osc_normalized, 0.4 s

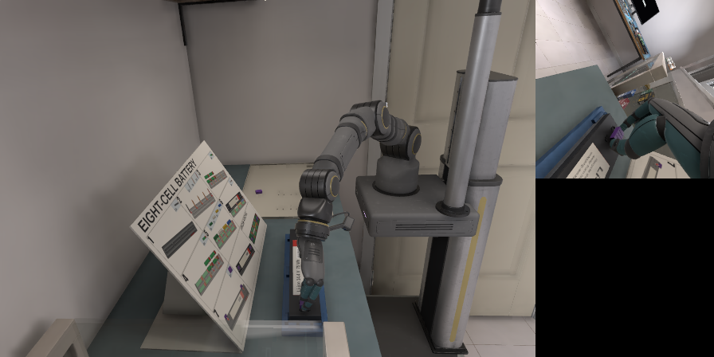R 371 569 917, 26 1 -97, -4 100 0, 9, tips 13 25 105, 12 55 106, 5 37 55. Base. Camera 373 1068 1389, 10 -91 -41, -100 -8 -6

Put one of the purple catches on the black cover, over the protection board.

[0.003, 0.001, -0.023, -0.009, -0.009, 0.001, 1.00, 0.000, 0.000, 0.000, 0.000, 0.000, 0.000, 0.000, 0.000, 0.000, 0.000, 0.000, 0.000]
